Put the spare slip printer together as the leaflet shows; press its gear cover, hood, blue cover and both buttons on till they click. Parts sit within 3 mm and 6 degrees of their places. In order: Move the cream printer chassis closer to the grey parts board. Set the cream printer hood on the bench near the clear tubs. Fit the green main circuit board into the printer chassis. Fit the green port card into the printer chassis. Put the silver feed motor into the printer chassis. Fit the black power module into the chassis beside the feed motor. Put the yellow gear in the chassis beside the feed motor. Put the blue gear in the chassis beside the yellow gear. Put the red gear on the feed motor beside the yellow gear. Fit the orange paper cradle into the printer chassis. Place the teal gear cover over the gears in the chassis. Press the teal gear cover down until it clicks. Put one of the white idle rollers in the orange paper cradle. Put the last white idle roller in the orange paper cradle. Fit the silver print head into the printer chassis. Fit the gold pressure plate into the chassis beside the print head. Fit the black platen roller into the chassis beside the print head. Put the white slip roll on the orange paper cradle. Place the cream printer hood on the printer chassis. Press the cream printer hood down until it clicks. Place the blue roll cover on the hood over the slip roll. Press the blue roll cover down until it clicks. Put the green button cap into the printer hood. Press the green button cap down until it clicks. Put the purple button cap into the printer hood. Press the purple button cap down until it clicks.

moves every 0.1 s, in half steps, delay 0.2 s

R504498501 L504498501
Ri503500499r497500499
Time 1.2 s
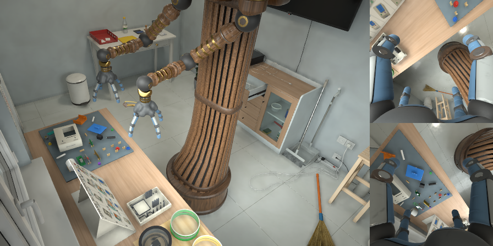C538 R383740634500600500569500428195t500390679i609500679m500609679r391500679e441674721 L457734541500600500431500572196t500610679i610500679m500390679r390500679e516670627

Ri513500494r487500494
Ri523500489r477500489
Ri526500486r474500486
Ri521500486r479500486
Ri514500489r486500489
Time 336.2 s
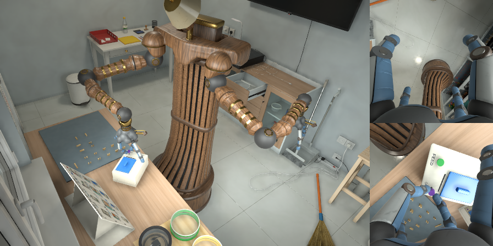C538 R428787545501600502429502429015t500483679i640500663m500518679r361500663e356702620 L686765568500600500522500402196t500610679i610500679m500390679r390500679e613709497

hold
hold
R497500504498498500500
R497502504
R497502504
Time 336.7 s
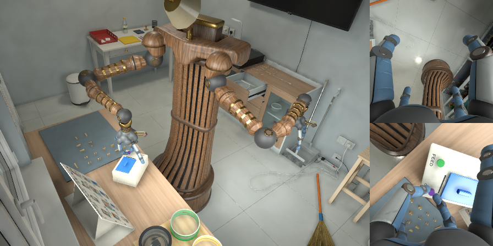C538 R428788545501600502429502429015t500483679i640500663m500518679r361500663e357703620 L686765568500600500522500402196t500610679i610500679m500390679r390500679e613709497

R499502504
R500504502
R500506502
R500506502
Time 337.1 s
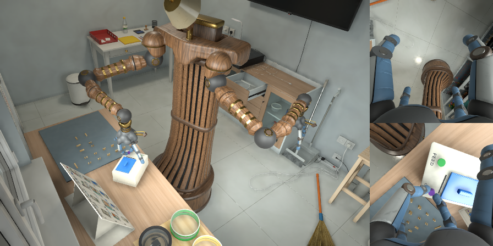C538 R427789545501600501430502429015t500483679i640500663m500518679r361500663e356704621 L686765568500600500522500402196t500610679i610500679m500390679r390500679e613709497

R500506502
hold
Rm500499500
hold
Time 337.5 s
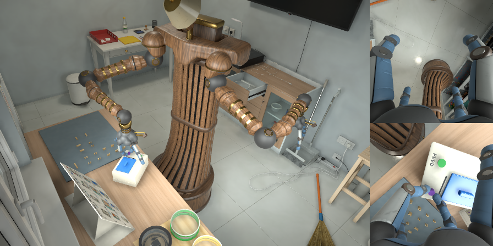C538 R427791545501600501430502429015t500483679i640500663m500518679r361500663e357705621 L686765568500600500522500402196t500610679i610500679m500390679r390500679e613709497

hold
hold
Rt500499500m500500499
Rm500501500
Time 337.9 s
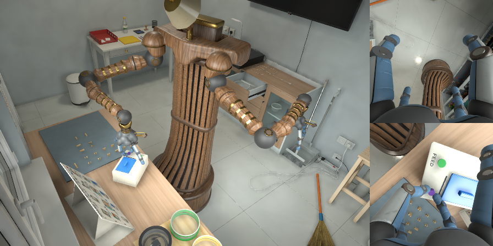C538 R427791545501600501430502429016t500483679i640500663m500518679r361500663e357705621 L686765568500600500522500402196t500610679i610500679m500390679r390500679e613709497

Rt500498500m500502500
Rt500498500m500503500
Rm500502500
Rt500498500i503500498r497500498
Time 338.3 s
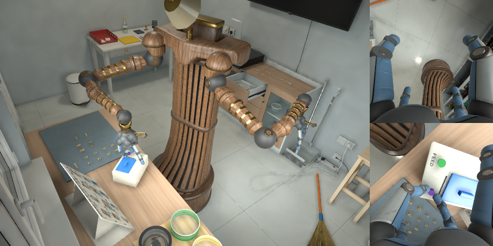C538 R427791545501600501430502429018t500481679i640500663m500519679r361500663e357705621 L686765568500600500522500402196t500610679i610500679m500390679r390500679e613709497

Rt500499500i504500496r495500496
R499496504i504500496r495500496
R499488504i504500497r496500497
R500484502
R500484502
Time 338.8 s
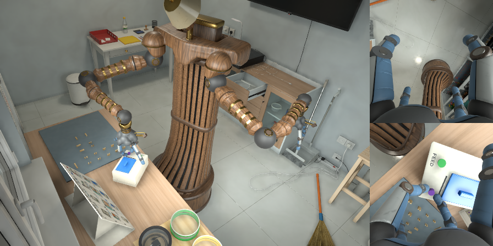C538 R427791545501600501430502429022t500479679i642500660m500521679r356500660e357705621 L686765568500600500522500402196t500610679i610500679m500390679r390500679e613709497

R500488502t500505500m500496500r499500499
R499494504498500502500r499500499
Rt500505500m500495500
R499502504498500502500t500505500m500495500
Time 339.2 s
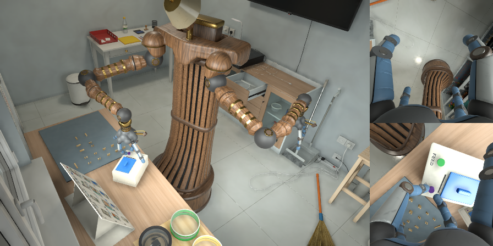C538 R427788545501600501430502429020t500480679i646500658m500520679r355500658e356703621 L686765568500600500522500402196t500610679i610500679m500390679r390500679e613709497

R500504502t500505500m500495500
Rt500505500m500495500
Rt500506500m500494500
Rt500506500m500494500
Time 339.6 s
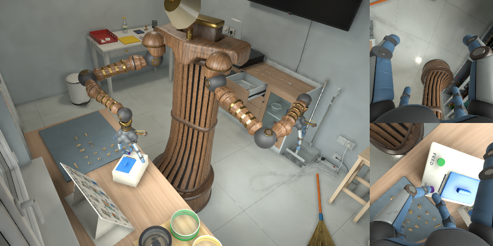C538 R427788545500600499430500429007t500487679i646500658m500514679r354500658e356704621 L686765568500600500522500402196t500610679i610500679m500390679r390500679e613709497

Rt500503499m500496499
R499502504t500505497i498500501m500493496r502500502
R500508502t500505497i496500504m500493496r506500505
R500512502t500508496i492500506m500489494r507500506
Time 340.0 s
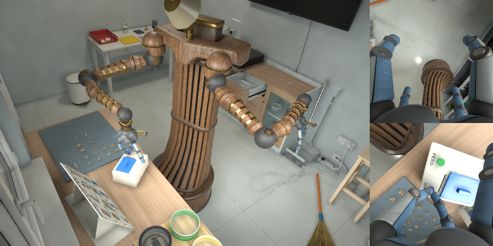C538 R427788545500600499430500429000t500492680i646500658m500510680r354500657e356704621 L686765568500600500522500402196t500610679i610500679m500390679r390500679e613709497

R499516504t500509496i492500506m500488494r508500506
R499518504i492500506r508500506
R497522504i492500506r508500506
R497522504i492500505r508500505
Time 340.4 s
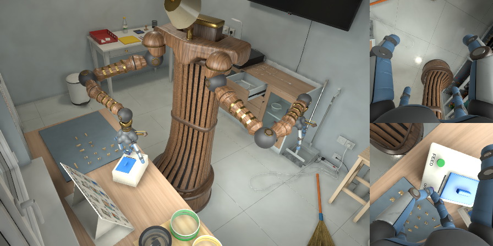C538 R427789545500600499430499429000t500493679i638500664m500510680r361500663e356704621 L686765568499600500522500402196t500610679i610500679m500390679r390500679e613709497

Ri492500505r508500505
R497524504502500500500i492500505r508500505
Ri492500505r508500505
Ri491500505r508500504
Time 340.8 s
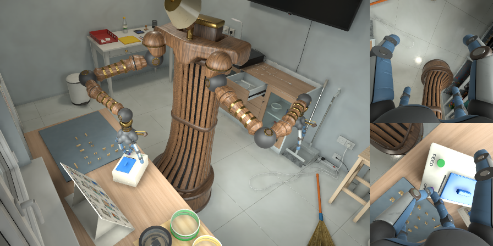C538 R428789545500600499430499429000t500493680i629500670m500509680r371500670e357705621 L686765568499600500522500402196t500610679i610500679m500390679r390500679e613709497

hold
Rr504500502
Ri497500501r504500502
hold
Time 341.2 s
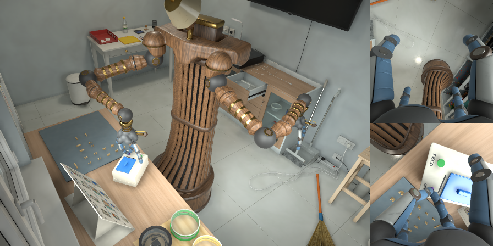C538 R428789545500600499430499429000t500493680i619500676m500509680r380500675e357705621 L686765568499600500522500402196t500610679i610500679m500390679r390500679e612709497

R498498502t500506496i502500499m500490494r500500499
R497494504t500500498i514500492m500497497r487500493
R497488504t500493499i517500490m500504498r478500487
R499476506t500492499i517500490m500507499r478500486
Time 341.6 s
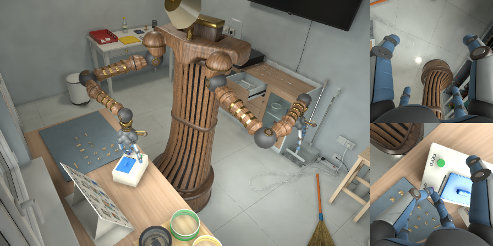C538 R427789545500600500430500429000t500493680i617500677m500509680r384500677e357704621 L686765568500600500522500402196t500610679i610500679m500390679r390500679e613709497

R501460504t500496500i516500489m500504501r483500487
R501444504t500494500i513500490m500508501r489500491e494466497
R501430508t500490500m500511501r494500495e494458497
R502418514t500485500m500516500e494458501
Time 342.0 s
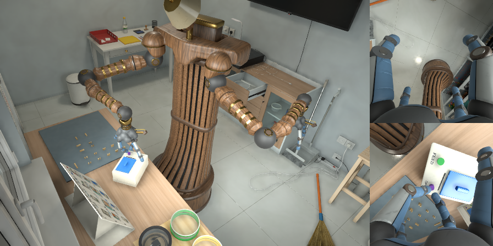C538 R427784545500600500430499429009t500485679i638500665m500514678r360500662e356702621 L686765568500600500522500402196t500610679i610500679m500390679r390500679e613709497

R508418527t500483500i502500498m500518500e493454505
R511424546t500483500m500519500
R515442563t500485500m500517500
R520466574m500511501
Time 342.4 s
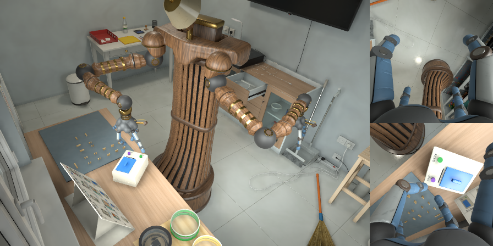C538 R428767548500600499430499429038t500470679i645500658m500528678r354500657e354692622 L686765568500600500522500402196t500610679i610500679m500390679r390500679e613709497

R518486569
R513496552e493494519
R508500531
hold
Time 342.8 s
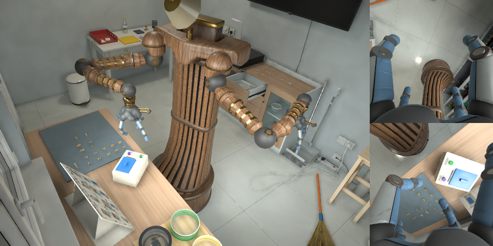C538 R433758564500600499430499429069t500456679i646500657m500544679r354500657e351688630 L686765568500600500522500402196t500610679i610500679m500390679r390500679e613709497

R501500504
hold
hold
hold
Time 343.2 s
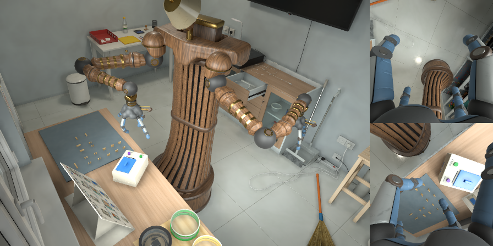C538 R433758566500600500430499429069t500456679i646500657m500544679r354500657e351687630 L686765568500600500522500402196t500610679i610500679m500390679r390500679e613709497

hold
hold
hold
hold
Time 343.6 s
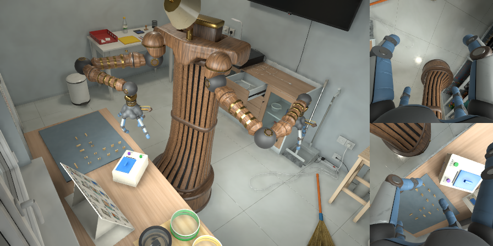C538 R433758566500600500430500429069t500456679i646500657m500544679r354500657e351687630 L686765568500600500522500402196t500610679i610500679m500390679r390500679e613709497

hold
hold
hold
hold
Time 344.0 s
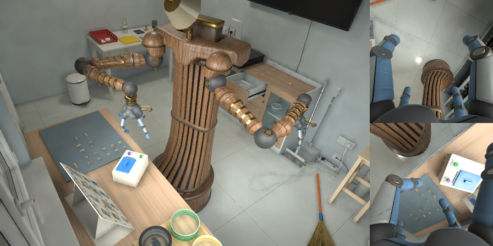C538 R433758566500600500430500429069t500456679i646500657m500544679r354500657e351687630 L686765568500600500522500402196t500610679i610500679m500390679r390500679e613709497

done
